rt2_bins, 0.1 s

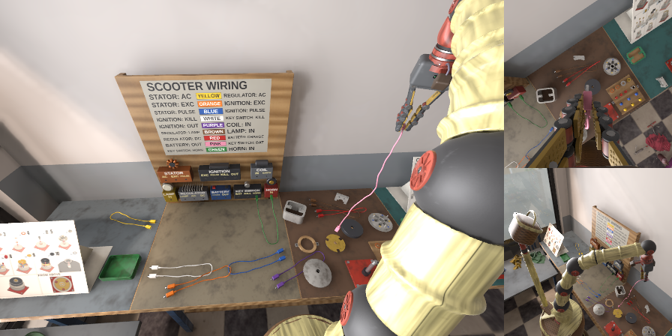R 441 -413 590, 15 -14 -98, -69 -73 0, 11. Base. Camera 57 164 864, 73 -20 -65, -27 -96 0

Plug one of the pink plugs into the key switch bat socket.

0 128 128 128 128 128 128 254 128 128 128
